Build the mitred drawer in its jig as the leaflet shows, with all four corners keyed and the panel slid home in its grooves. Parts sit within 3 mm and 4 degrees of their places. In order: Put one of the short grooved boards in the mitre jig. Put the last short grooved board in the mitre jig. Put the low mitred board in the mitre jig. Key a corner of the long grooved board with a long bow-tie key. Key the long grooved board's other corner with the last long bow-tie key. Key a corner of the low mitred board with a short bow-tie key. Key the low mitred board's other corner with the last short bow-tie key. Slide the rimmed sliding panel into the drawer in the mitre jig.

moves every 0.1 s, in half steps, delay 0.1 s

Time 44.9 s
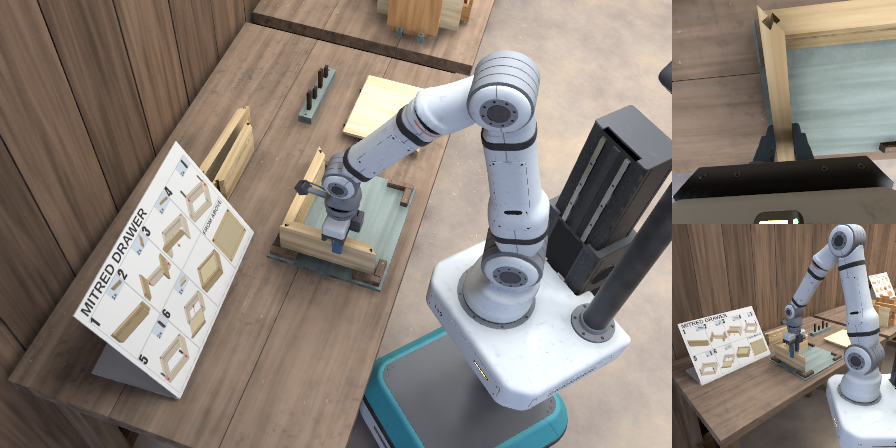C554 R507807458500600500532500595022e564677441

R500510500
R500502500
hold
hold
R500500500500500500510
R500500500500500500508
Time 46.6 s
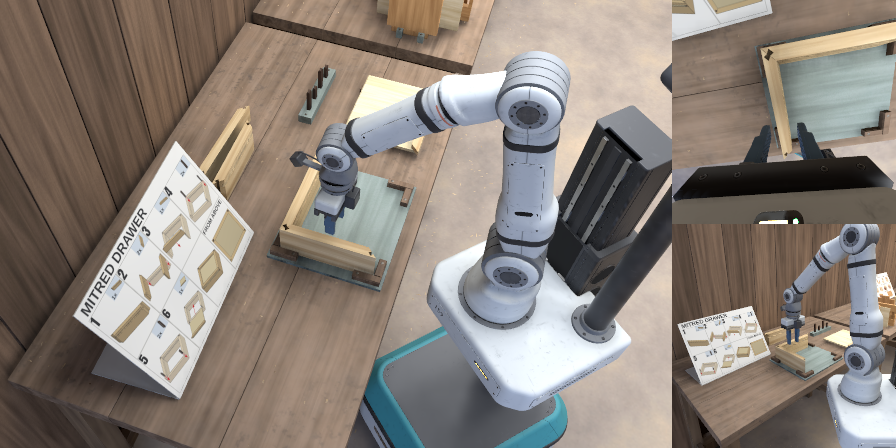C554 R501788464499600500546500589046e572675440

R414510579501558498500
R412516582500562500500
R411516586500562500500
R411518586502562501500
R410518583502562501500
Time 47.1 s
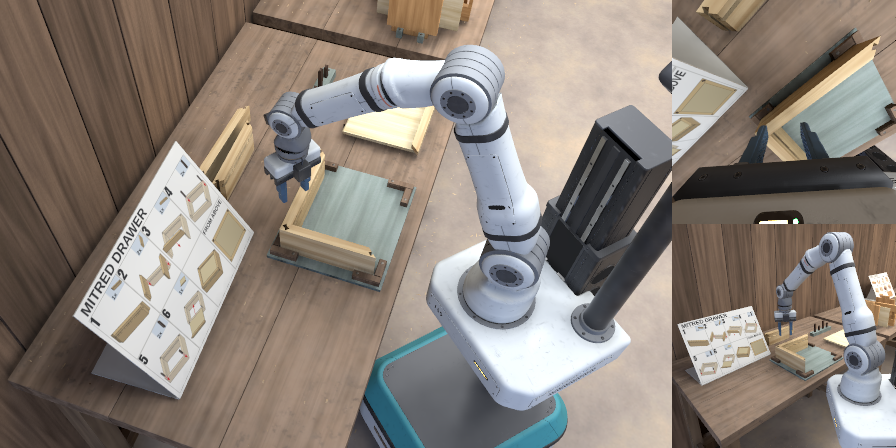C554 R477791486500600500586500551046e549684453

R410516583502562501500
R409516585502562501500
R409518585502562501500
R412518582500560500500
R418516576500556500500
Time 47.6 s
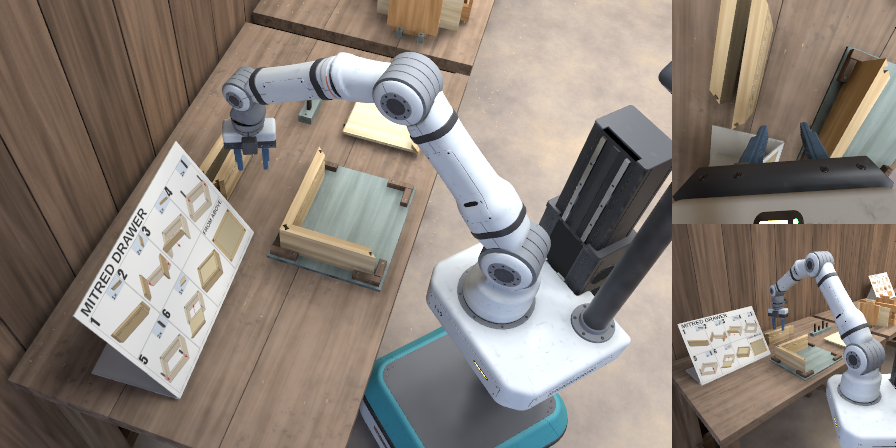C554 R454795507501600500600499497046e529702467

R427516568502548501500
R450524546502534501500
R473532524501518503500
R491522509
R496508503502502501500
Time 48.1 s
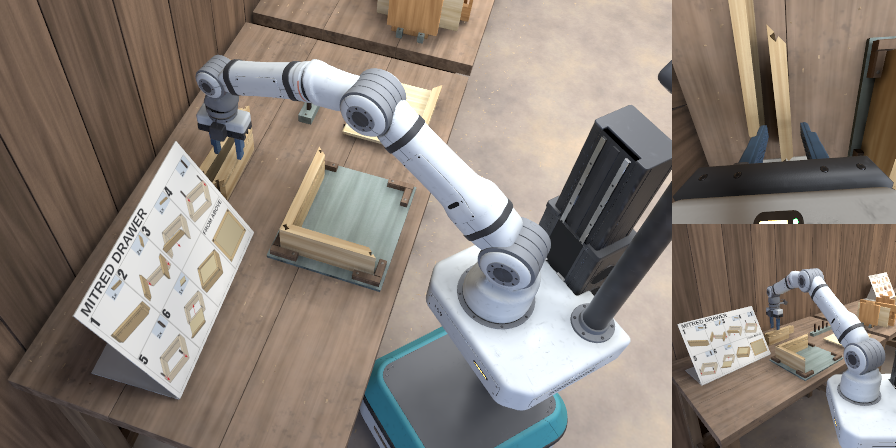C554 R442801518500600500596500471046e519716474

hold
hold
R501518498
R504538497
R504548497
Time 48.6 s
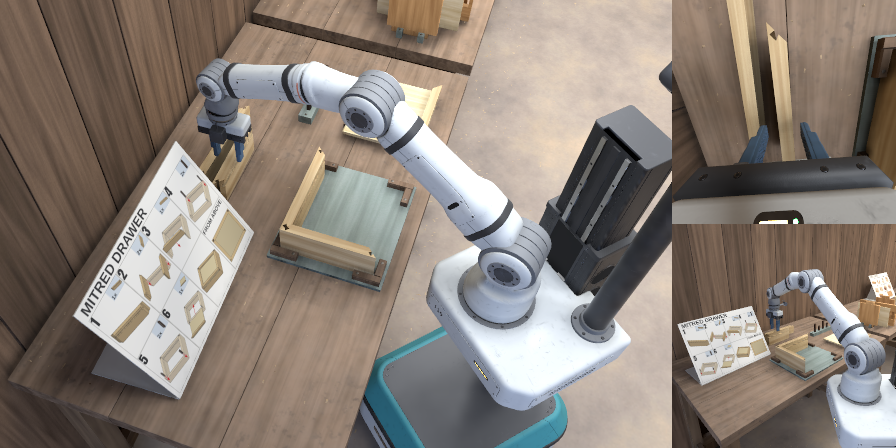C554 R442805518500600500596500470046e519717474

R503542499
R503524499
R500508500
hold
R500500500500500500460
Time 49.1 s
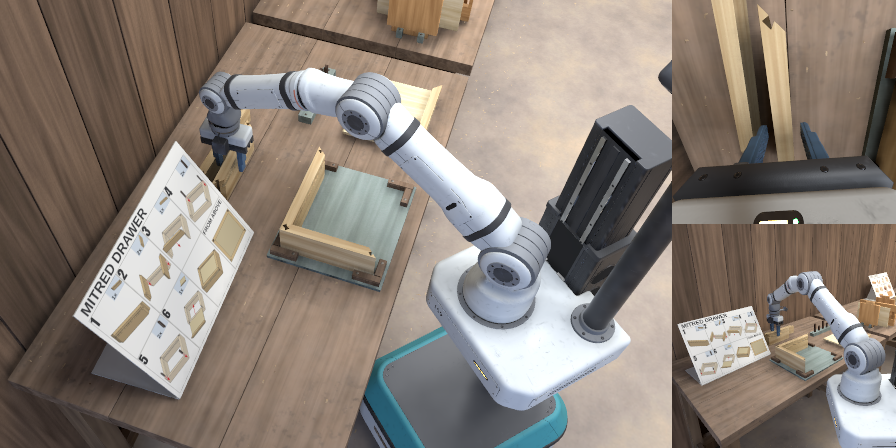C554 R443811518500600500596500471046e518719475

R500500500500500500460
R500500500500500500460
R500498500500500500465
hold
hold
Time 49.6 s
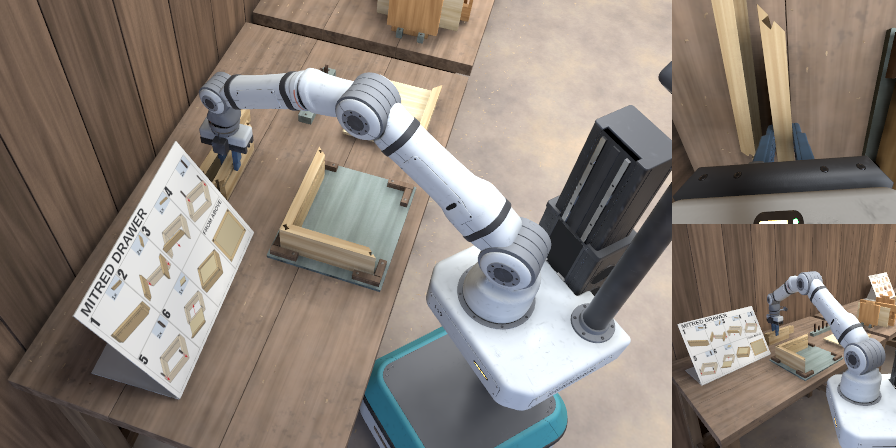C554 R443811518500600500596500471022e518719475

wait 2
R500472500
R500440500
R504408500499504502500
R516396500500510500500
R543408500500526500500
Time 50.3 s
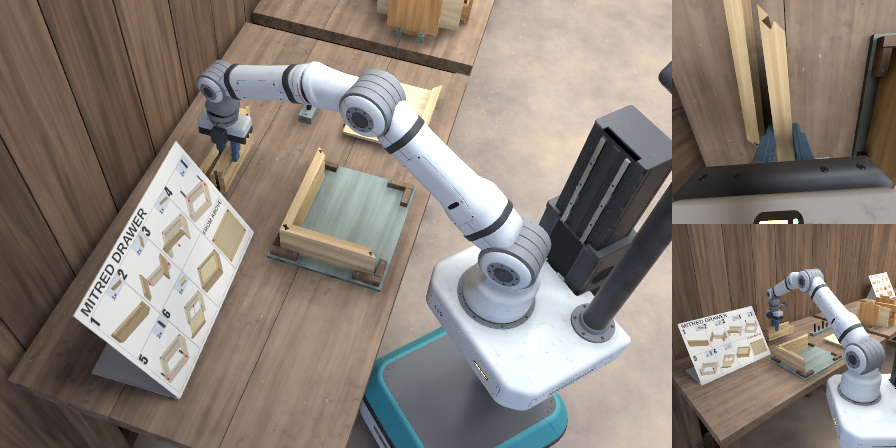C554 R443798518500600500595500468022e522712473

R571432499500542500500
R590454498500554500500
R596464499501558498500
R598470499499560497500
R598472499499560497500
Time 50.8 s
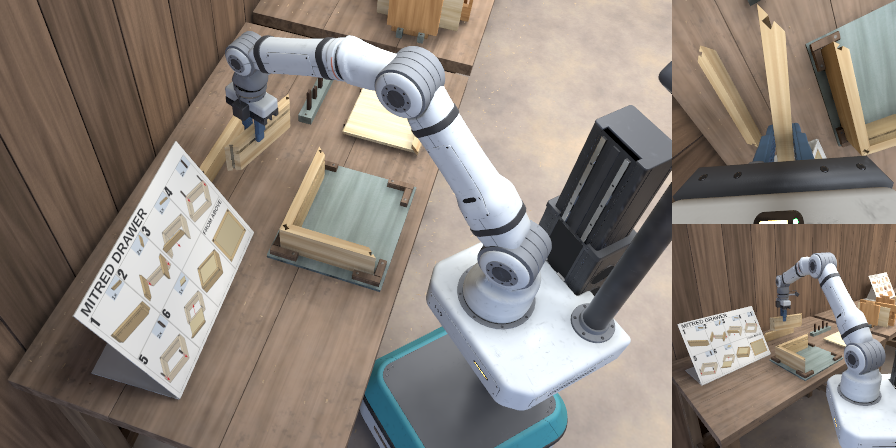C554 R464783518499600500573501432022e540694468

R598472499501560498500
R598472499501558498500
R598472499500558500500
R598472500498560499500
R598470500499560497500
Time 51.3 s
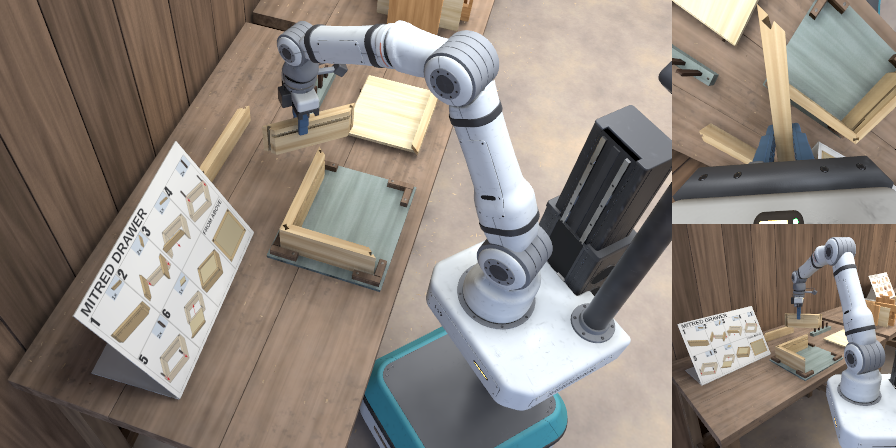C554 R487777517499600500532500405022e555684463

R596474499501560498500
R594488498501556498500
R587508499501552498500
R562548499499538497500
R537584499498524499500
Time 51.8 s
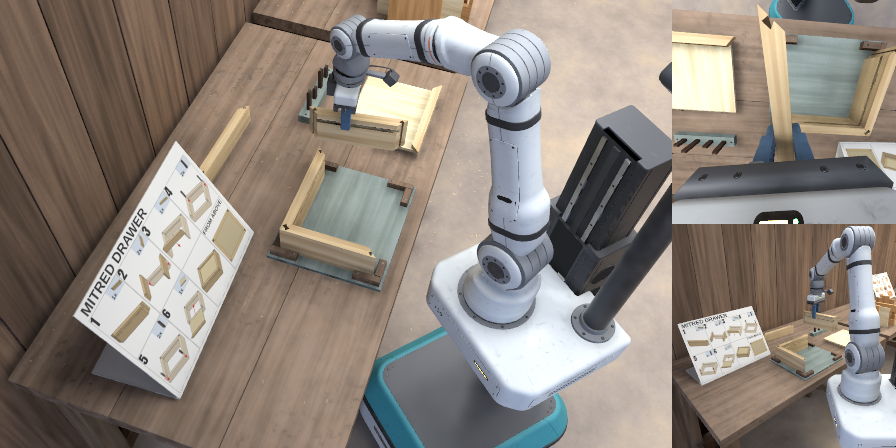C554 R514774517499600500475500403022e571677455

R516606500
R507606499
R501588498501500498500
R500562500
R500530500
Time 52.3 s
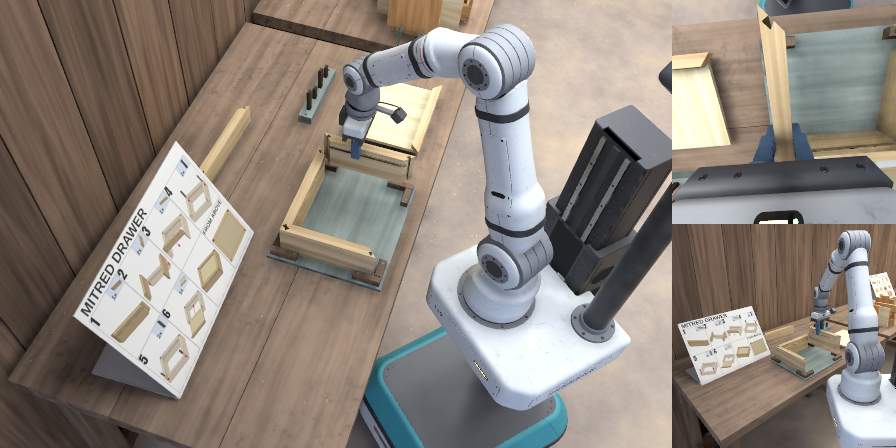C554 R517800517500600500468500405022e564682465

R501508498
hold
hold
R492506502502500501500
R486512506
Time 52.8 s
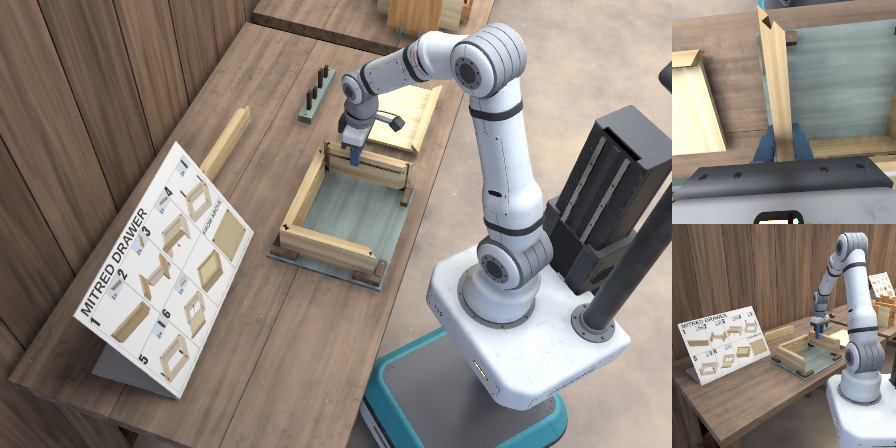C554 R517802517500600500468500405022e563682465

R486516504
R492516502
R497516501
R500516500
R502516501
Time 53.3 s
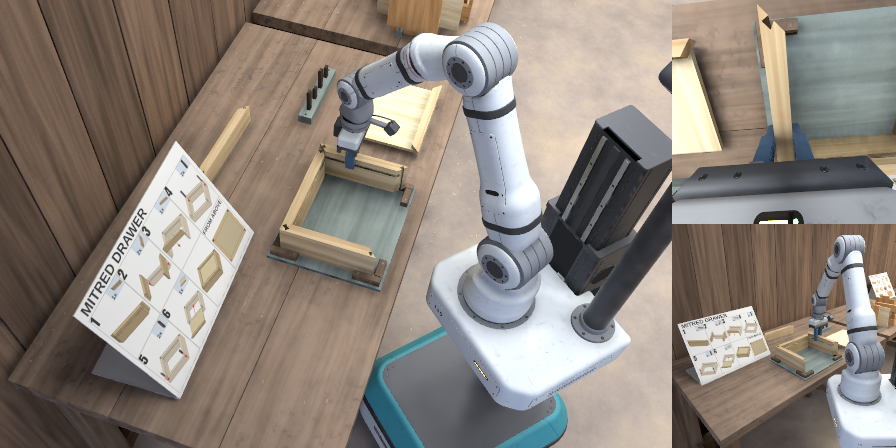C554 R515807518500600501469500405022e560684468

R500516500
R500510500
hold
hold
R500502500500500500510
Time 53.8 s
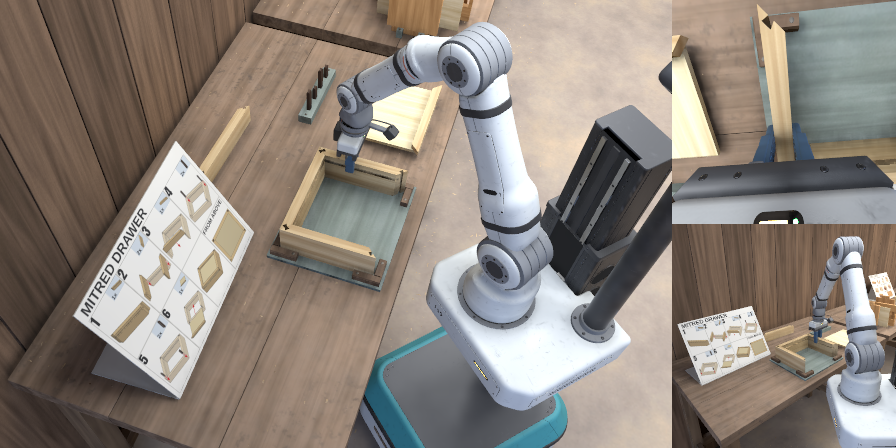C554 R515809518500600501469500405022e559685469

R500502500500500500508
hold
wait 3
R500498500
hold
hold
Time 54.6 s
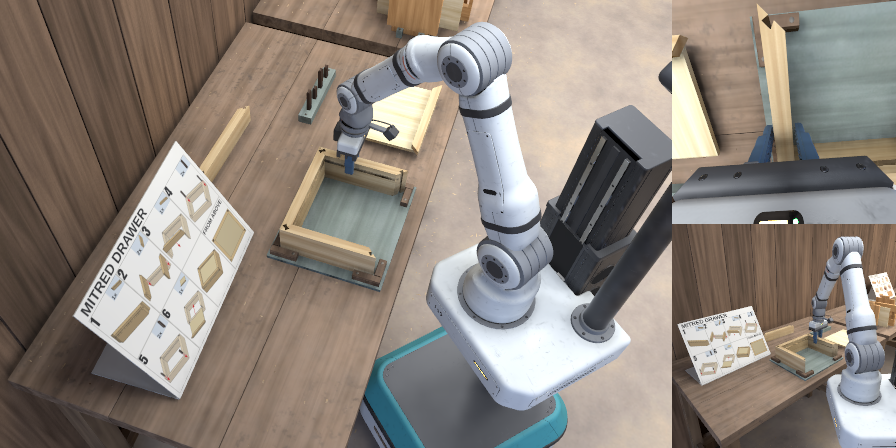C554 R515809518500600501469500405030e559685469

hold
R500472500
R500440500
R496414500500498500500
R486408501500492500516
R458432507500478500500
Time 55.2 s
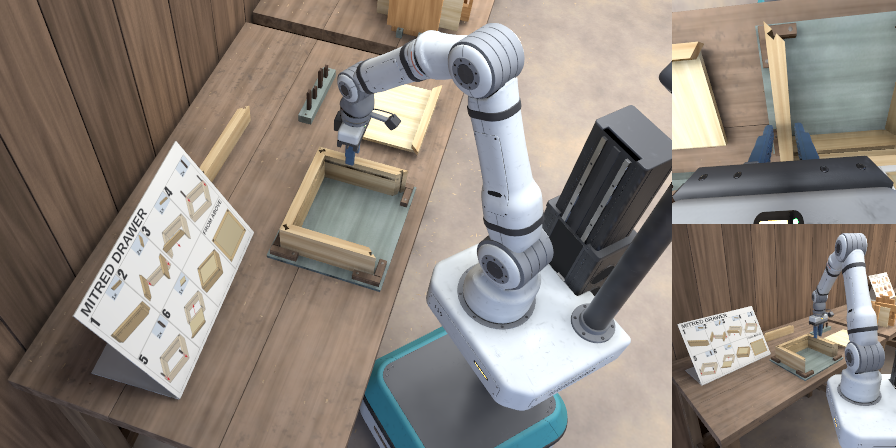C554 R515799518500600501469501405030e563682464

R429466509500464500500
R402500513498450499500
R388518514500442500500
R382526516500440500500
R382526516500438500500
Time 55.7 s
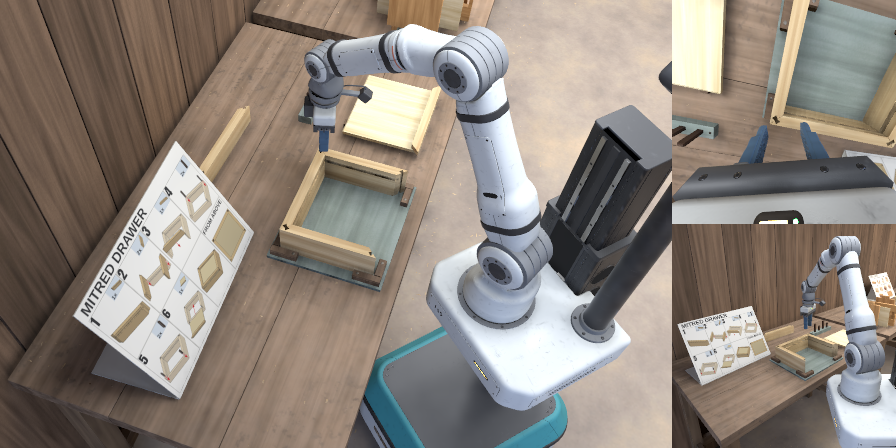C554 R495791520500600501504501400046e555686466

R382524516499438502500
R382524516499438502500
R384524517499440502500
R384526517501440503500
R382524516501438503500
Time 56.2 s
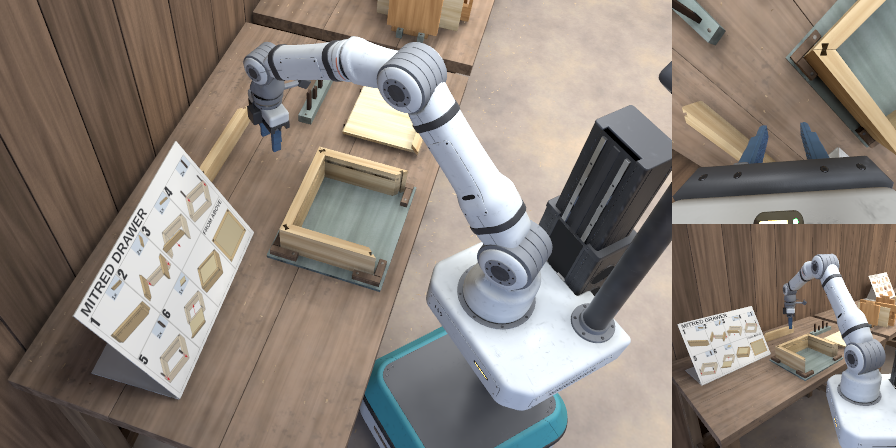C554 R461797525500600500561500421046e529707476

R385524515500438500500
R389524515500444500500
R404524514501450503500
R435528511501466503500
R467534507499482502500
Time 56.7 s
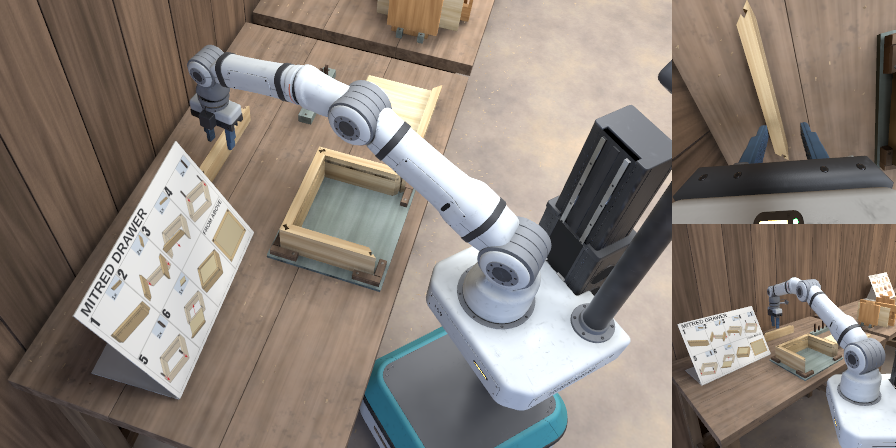C554 R435803528500600500591500458046e513731480

R487524502
R496508500
R500498500502500501500
hold
hold
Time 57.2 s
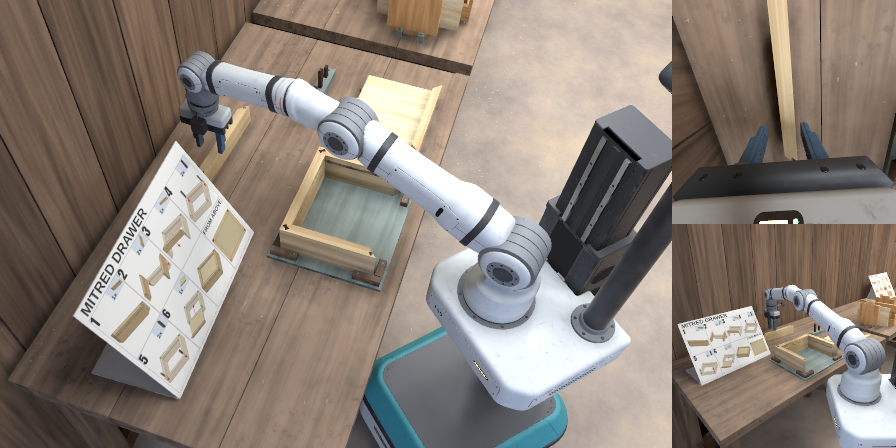C554 R430807529500600500594500465046e510740482

R508518502
R514538503500498500500
R511548501
R504544500
R500528500
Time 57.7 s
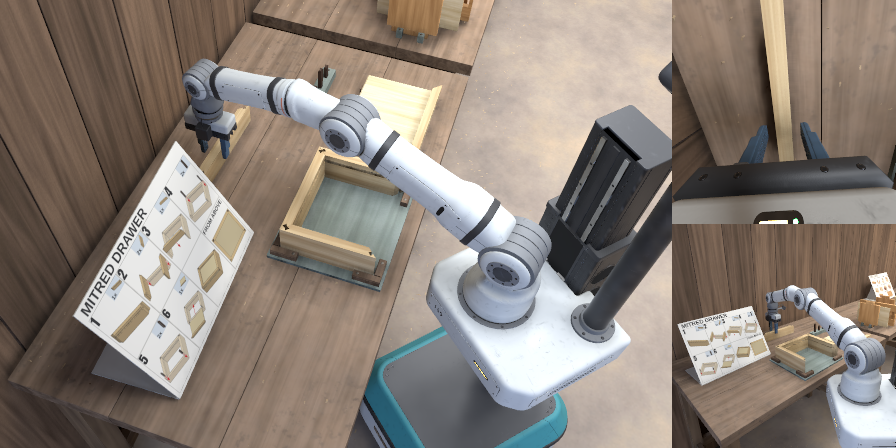C554 R432815529500600500594500466046e510740482

hold
hold
R500500500500500500460
R500500500500500500460
R500500500500500500460
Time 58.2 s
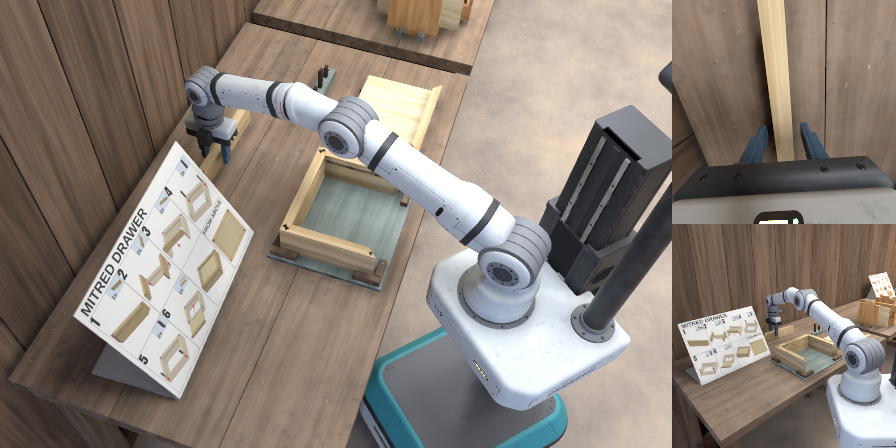C554 R432818529500600500594500466044e510740482

R500500500500500500460
R500500500500500500465
hold
hold
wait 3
R503470499
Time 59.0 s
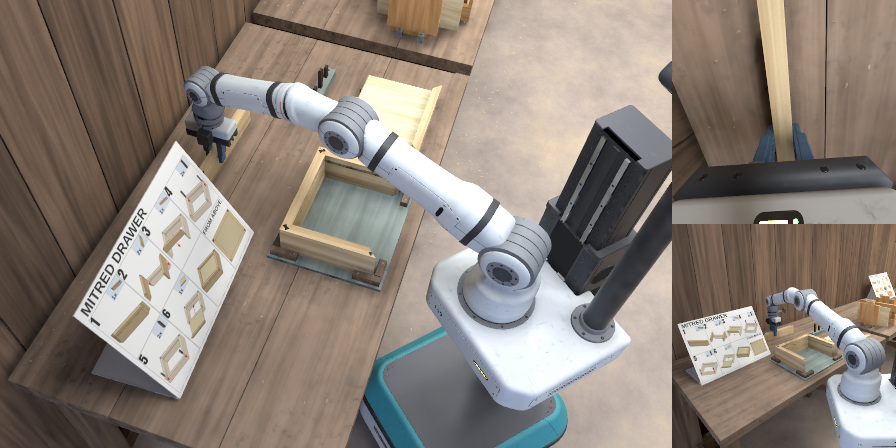C554 R432818529500600500594500466022e510740482

R509440500
R530414503
R555410503
R585426503
R607452503
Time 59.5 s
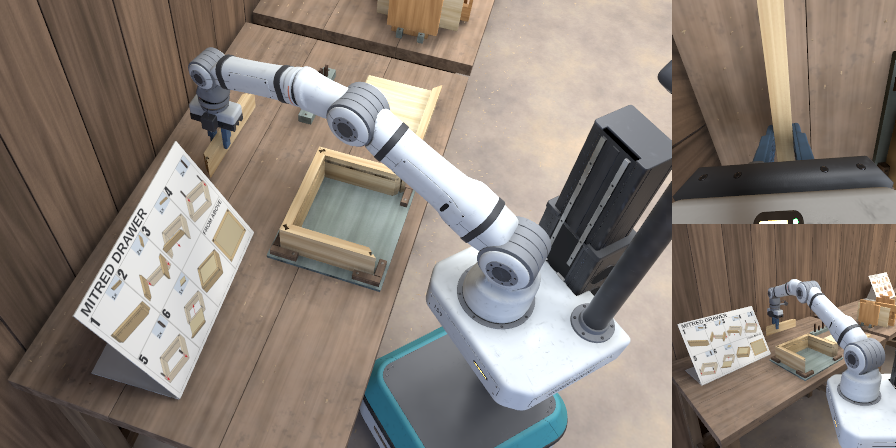C554 R440801530499600500594501466022e519721480

R618470504499504497500
R618476504499508497500
R618478504500512500500
R618478504500514500500
R620476505501518498500
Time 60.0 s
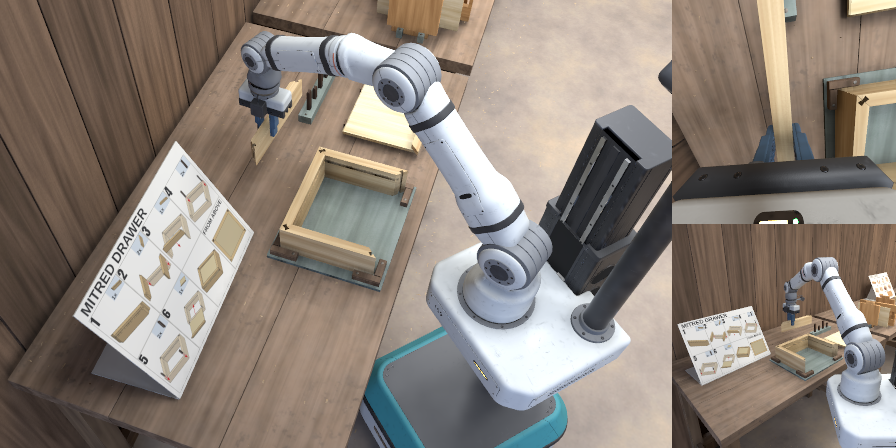C554 R471794531499600500592501460022e540698476

R618478504501522498500
R618478504501524498500
R618478504499526497500
R614478504499526497500
R606480505501524498500
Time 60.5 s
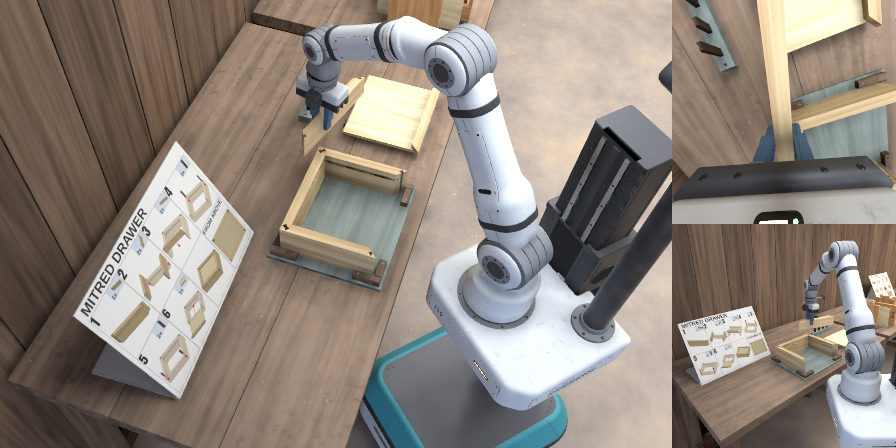C554 R502788532500600500581500442022e559686470

R584484504501518498500
R557488504500512500500
R529494502
R511496501501502498500
hold
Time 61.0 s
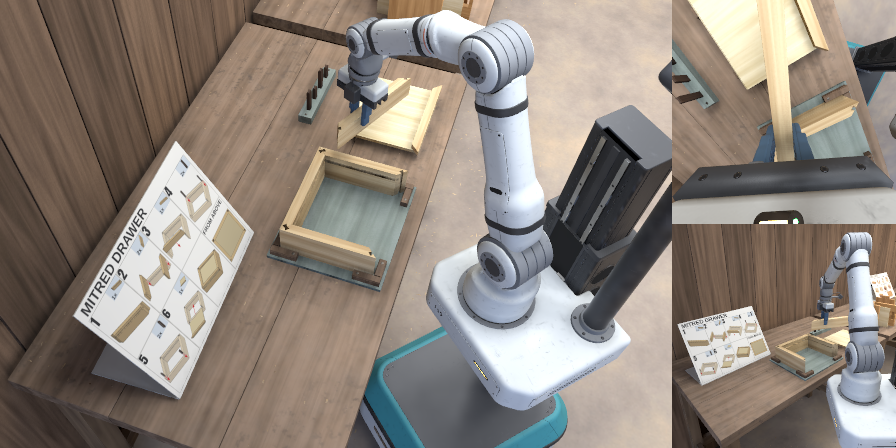C554 R519785533499600500574501432022e567682467

hold
hold
hold
B499500502
B495500508
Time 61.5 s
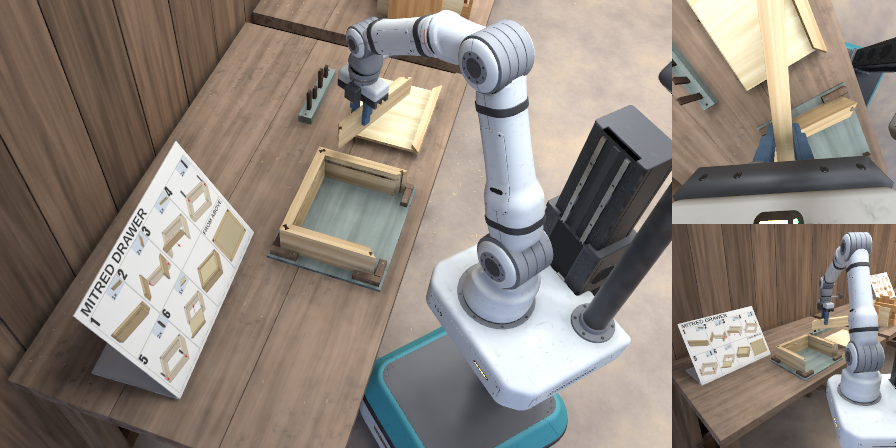C554 R519785533500600500574500432022e567682467

B490500517
B485500530
R500500500 B480499542
R498500499 B474499553
B469498564
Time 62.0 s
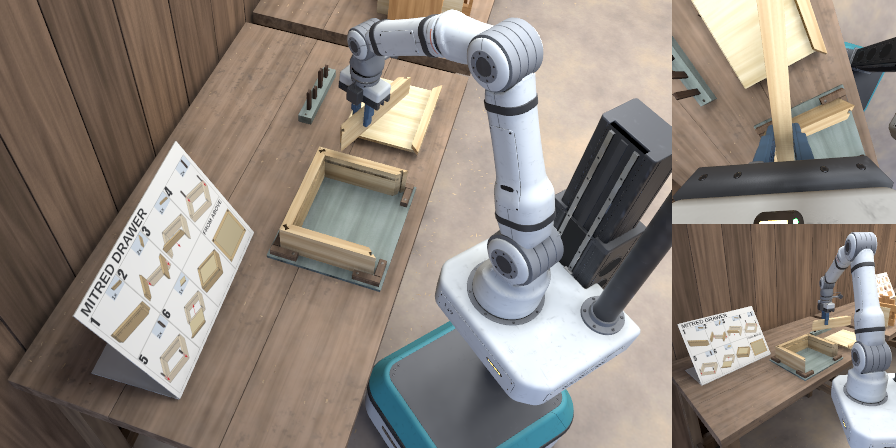C554 R520785531500600500578500438022e572682469

R500498500 B464497576
R499498497 B460496587
B456495594
B455495600
B453493607
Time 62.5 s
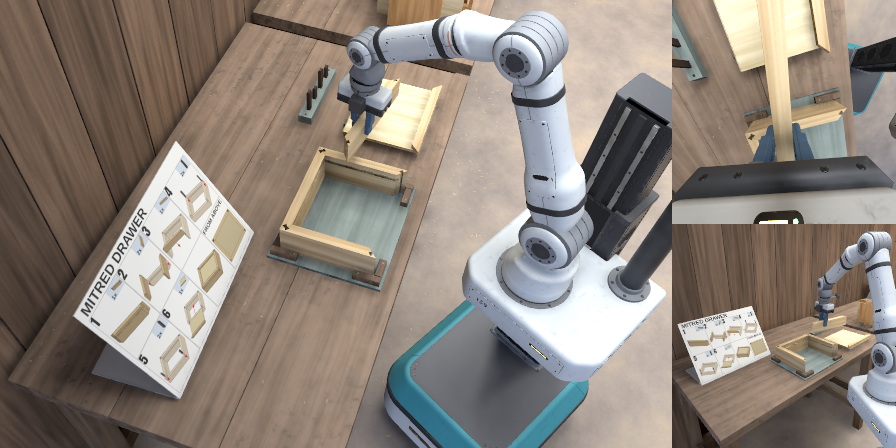C554 R520785524500600500589500454022e582682472

B449490610
B448489609
B450493604
R501496489 B449488600
B448486593
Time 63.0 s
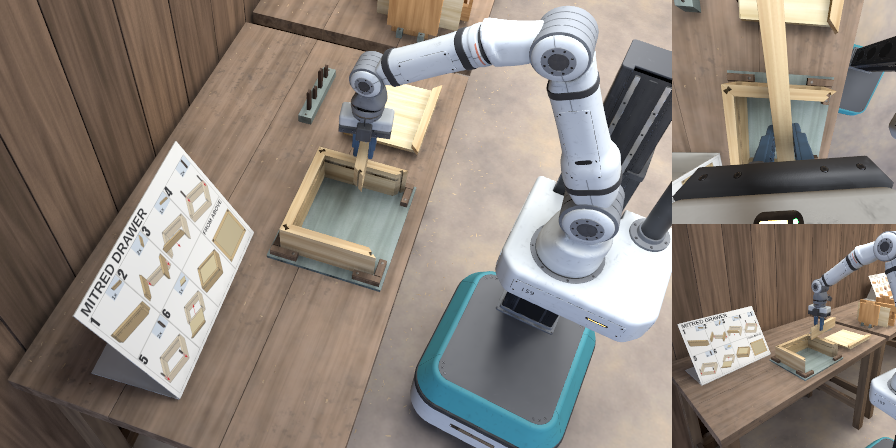C554 R519785503499600501600501491022e597682480

B454493582
R506492485502500501500 B455489576
B455485568
R493506512 B459489565
B461488564
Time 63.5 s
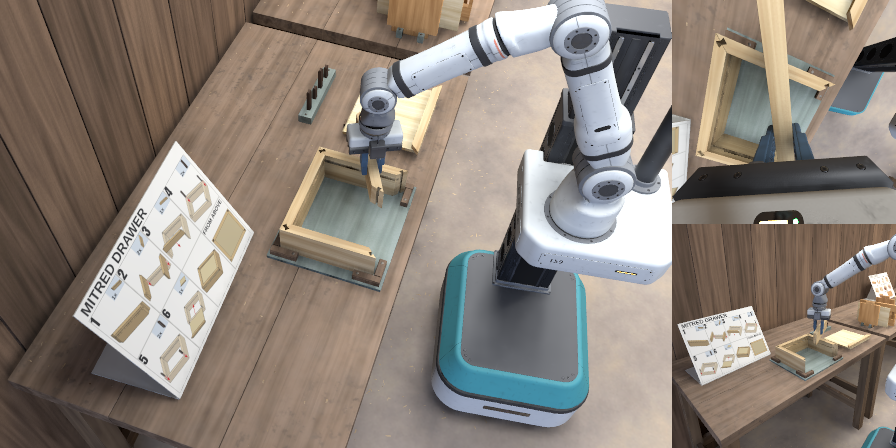C554 R527785490500600499598500520022e608682490

B463484554
B468487549
R506496494 B472486544
B476483533
B482484526
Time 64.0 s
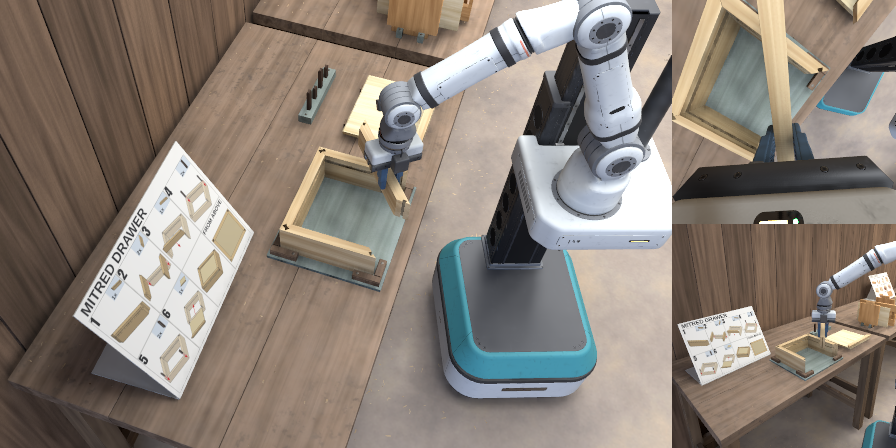C554 R533785485500600500593500538022e613682499

R503498495 B486484516
R500498500 B490482504
hold
hold
hold
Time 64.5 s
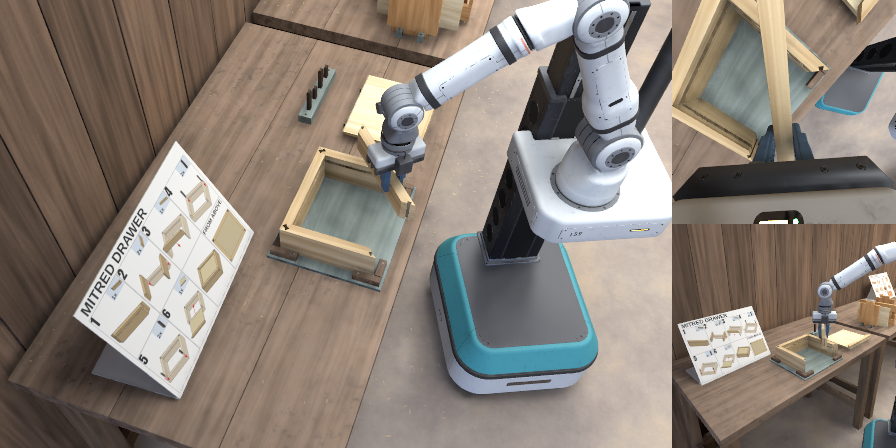C554 R535785483500600500591500541022e614682501

hold
hold
hold
R499480497500506500500 B500500500
R501464494500514500500
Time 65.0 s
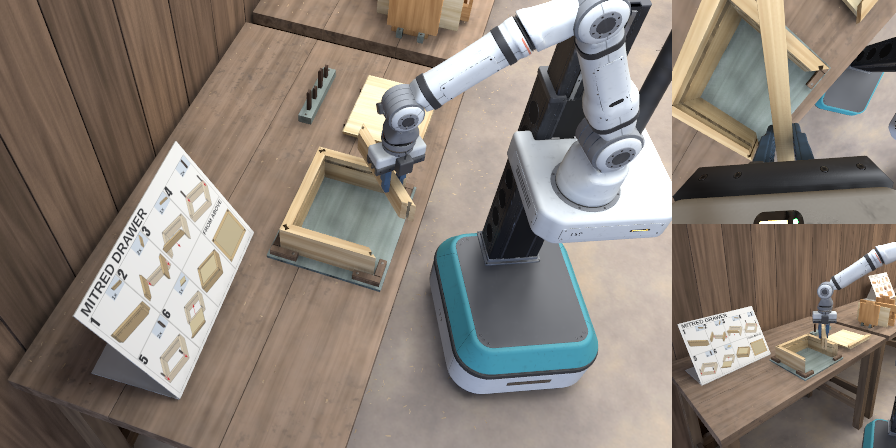C554 R535784483500600500592500539022e615682501

R500466484502530501500
R501480482502546501500
R499488477500554500500
R500488470500554500500
R499486468500552500500
